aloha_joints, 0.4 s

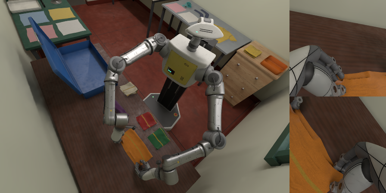R joints 86 27 -97 58 -89 54 -140, 699 -12 806, -32 -7 -94, 92 20 -33, 13, tips 16 36 134, 26 65 135, 7 65 135, -11 44 71. L joints 48 47 -47 76 93 -50 33, 739 205 808, -28 -67 -68, -96 14 26, 13, tips 16 -36 134, 26 -66 135, 7 -65 135, -11 -44 71. Torso joints 679. Base. Camera 868 184 1776, -48 -26 -84, -64 75 14
[0.845, 0.812, -0.813, 1.319, 1.620, -0.877, 0.572, 0.13, 0.016, -0.036, 0.134, 0.026, -0.066, 0.135, 0.007, -0.065, 0.135, -0.011, -0.044, 0.071, 1.499, 0.474, -1.698, 1.021, -1.560, 0.939, -2.452, 0.13, 0.016, 0.036, 0.134, 0.026, 0.065, 0.135, 0.007, 0.065, 0.135, -0.011, 0.044, 0.071, 0.679, 0.000, 0.000, 0.000]

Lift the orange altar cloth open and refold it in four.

[0.843, 0.808, -0.810, 1.318, 1.607, -0.858, 0.559, 0.20, 0.015, -0.031, 0.134, 0.025, -0.069, 0.135, 0.007, -0.070, 0.135, -0.011, -0.044, 0.071, 1.503, 0.482, -1.705, 1.038, -1.587, 0.913, -2.422, 0.21, 0.015, 0.031, 0.134, 0.026, 0.070, 0.135, 0.007, 0.071, 0.135, -0.011, 0.044, 0.071, 0.679, 0.000, 0.000, 0.000]
